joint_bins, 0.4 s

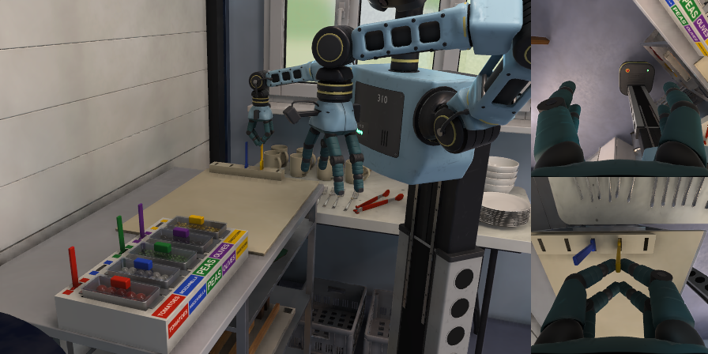R joints 78 124 -95 78 -80 77 -7, 129 -716 152, 0 0 -100, -77 64 0, 0, tips 18 -9 130, 19 6 130, -19 4 130, -19 -5 129. L joints -11 131 33 126 -48 80 -42, 347 220 338, 0 0 -100, 0 -100 0, 112, tips 19 66 131, 19 -66 131, -19 -66 131, -19 66 131. Torso joints 784. Base. Camera 766 982 619, -34 -88 -32, -93 36 1

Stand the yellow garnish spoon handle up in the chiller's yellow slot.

126 130 134 129 128 133 128 0 128 128 128 128 128 128 128 128 128 128 128 128 128 128 128 128 128 128 128 255 128 128 128 128 128 128 128 128 128 128 128 128 128 128 128 128
